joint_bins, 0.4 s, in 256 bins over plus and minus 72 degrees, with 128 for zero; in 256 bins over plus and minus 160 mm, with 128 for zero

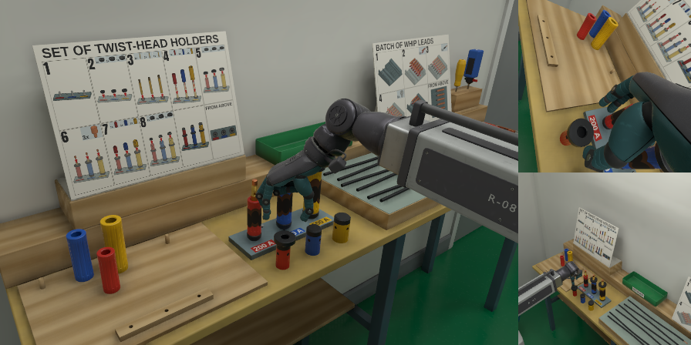R joints 7 94 28 25 -67 -46, 634 14 129, 0 -1 -100, 82 57 -1, 61, tips 15 8 122, 24 84 123, 6 84 123, -8 28 70, -18 31 63. Torso joints 594. Base. Camera 145 581 572, 64 -64 -43, -71 -71 1

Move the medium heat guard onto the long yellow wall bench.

131 139 161 101 132 180 177 128 130 128 128 128 128 128 128 128 127 128 130 128 127 130 128 128 128 128
